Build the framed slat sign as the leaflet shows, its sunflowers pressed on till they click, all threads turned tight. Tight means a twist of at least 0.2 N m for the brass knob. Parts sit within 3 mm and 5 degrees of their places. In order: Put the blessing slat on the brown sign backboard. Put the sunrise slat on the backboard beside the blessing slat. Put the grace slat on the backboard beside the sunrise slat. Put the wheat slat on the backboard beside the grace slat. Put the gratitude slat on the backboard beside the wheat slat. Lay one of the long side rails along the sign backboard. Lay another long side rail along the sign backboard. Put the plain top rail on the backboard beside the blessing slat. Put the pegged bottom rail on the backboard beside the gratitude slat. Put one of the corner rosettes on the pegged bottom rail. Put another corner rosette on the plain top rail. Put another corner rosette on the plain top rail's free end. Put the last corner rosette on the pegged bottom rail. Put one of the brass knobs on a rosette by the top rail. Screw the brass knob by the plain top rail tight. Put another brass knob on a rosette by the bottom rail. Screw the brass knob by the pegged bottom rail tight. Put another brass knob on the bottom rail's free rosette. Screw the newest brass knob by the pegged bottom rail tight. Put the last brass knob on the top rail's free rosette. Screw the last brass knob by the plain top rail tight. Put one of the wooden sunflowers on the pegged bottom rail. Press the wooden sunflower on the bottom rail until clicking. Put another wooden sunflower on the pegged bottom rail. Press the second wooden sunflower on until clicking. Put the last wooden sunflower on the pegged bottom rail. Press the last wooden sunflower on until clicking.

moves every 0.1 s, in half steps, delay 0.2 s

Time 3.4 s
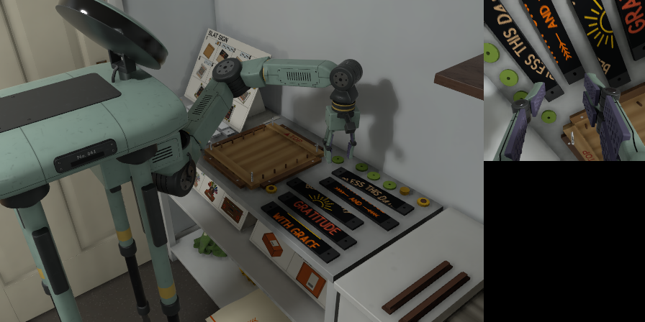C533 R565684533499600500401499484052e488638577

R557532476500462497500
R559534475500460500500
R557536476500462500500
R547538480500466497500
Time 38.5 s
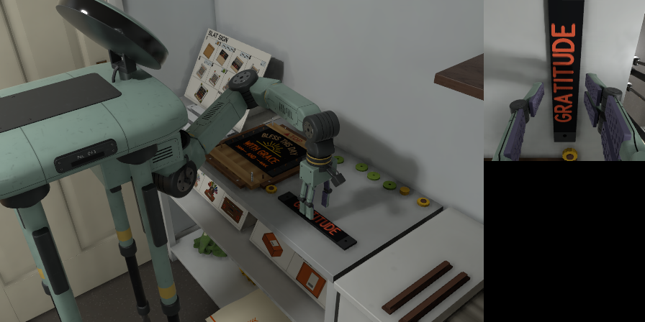C533 R540697495500600500418500443055e497645574

R499514499
R497526500
R497532500
R499528501
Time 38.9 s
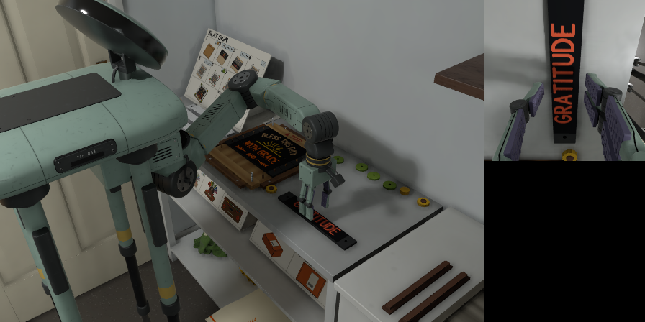C533 R540700495500600500418500443055e497647574

R500522500
R500514500
R500508500
hold
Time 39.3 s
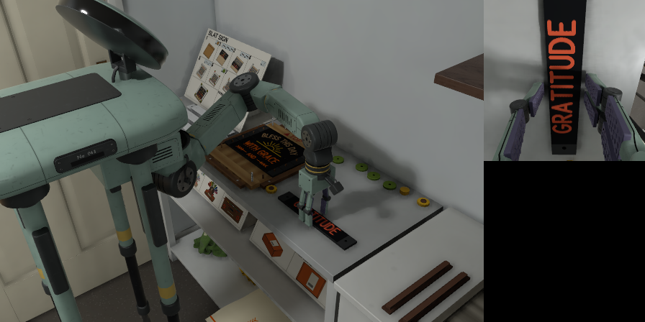C533 R540705495500600500418500443055e498648575

hold
R500500500500500500485
hold
hold
hold
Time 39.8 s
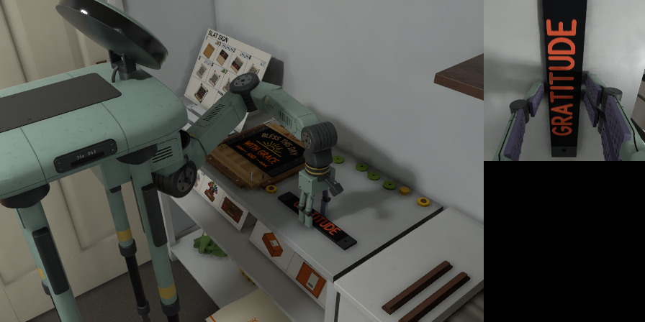C533 R540705495500600500418500443053e498649575

hold
R500500500500500500493
hold
R500500500500500500504
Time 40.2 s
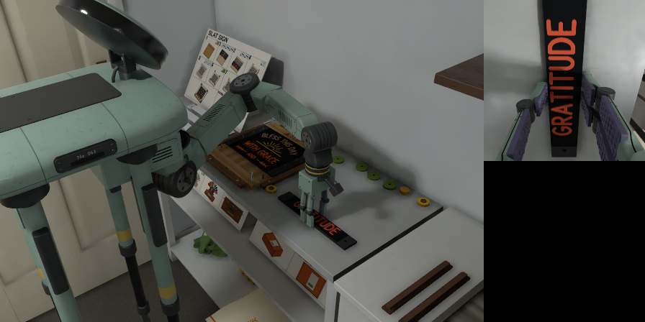C533 R540705495500600500418500443044e498649575

hold
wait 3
R500478503
R497456508
R489444532
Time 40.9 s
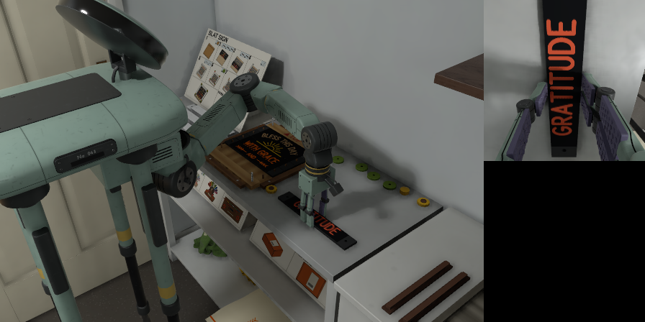C533 R540704495500600500418500443044e498648575

R480446560
R470466583
R466484595
R461496599
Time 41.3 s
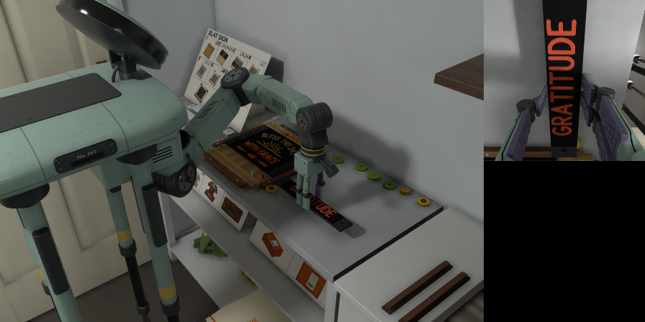C533 R536693506501600500418501443044e487646581

R459498599501498501500
R454500598e395510543
R449500597e383500536
R443500594e383508530
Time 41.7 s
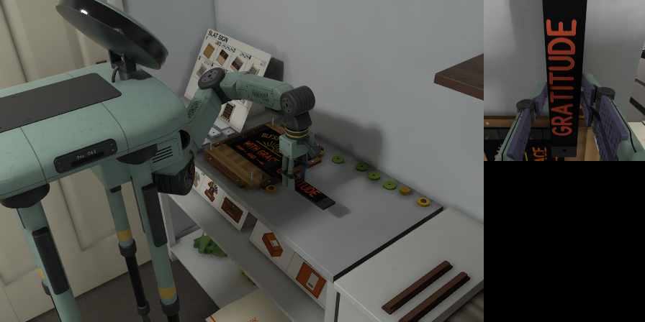C533 R527693526501600500418500443044e467650591

R441500589e382504520
R436502584e379498509
R431500584e375502502
R427500580e372496489
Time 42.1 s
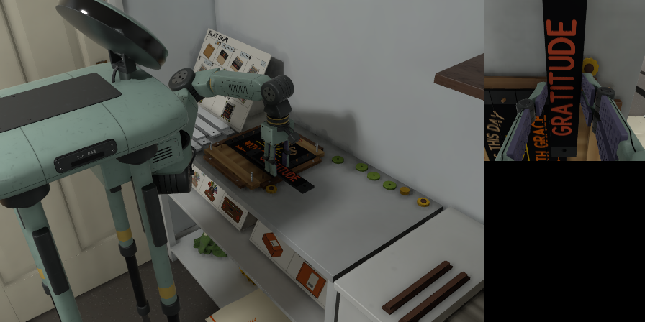C533 R515693544501600500418500443044e442650595

R425500578e372496480
R423504573e374488468
R429508567e391502468
R443518553e419514475
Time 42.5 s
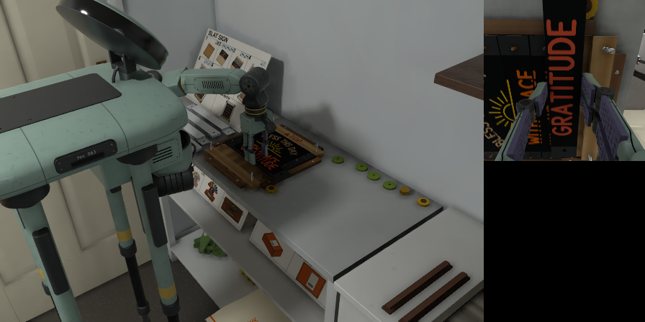C533 R499693560501600500418501443044e416650591

R461524537e443512480
R480518516e471500486
R493506507e489496494
Re497498500
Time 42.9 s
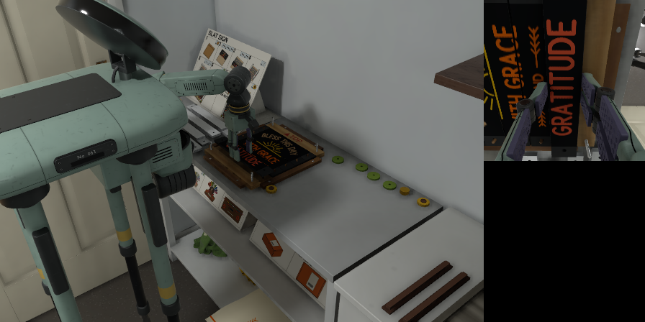C533 R490697568500600500418500443044e403652586

hold
hold
R500504500
R500510500
R500512500
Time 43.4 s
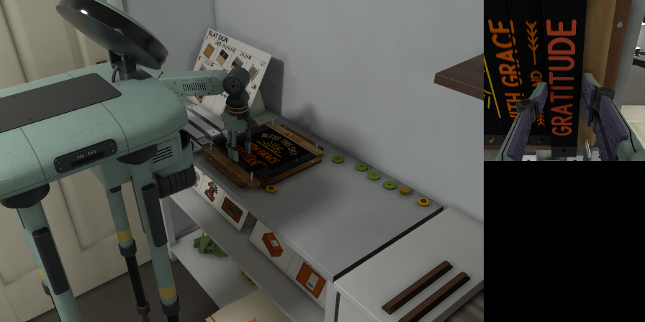C533 R490697568500600500418500443044e403652586

R500512500
R500512500
R500512500
R500510500
